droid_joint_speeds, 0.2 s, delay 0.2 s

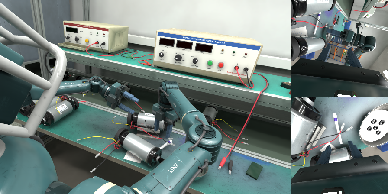R joints 98 26 -92 62 -85 95 -122, 588 -183 107, 0 0 -100, -37 -93 0, 55. L joints 88 25 -86 66 -25 51 16, 578 -40 200, 0 -96 -26, 0 -26 96, 54. Torso joints 258. Camera -69 -321 579, 85 30 -42, 38 -92 10

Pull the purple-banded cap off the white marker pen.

[-0.31, 0.09, -0.08, 0.26, -0.17, -0.32, 0.15, 0.77, -0.06, 0.00, 0.00, 0.00, -0.01, -0.02, -0.06, 0.51, 0.033]
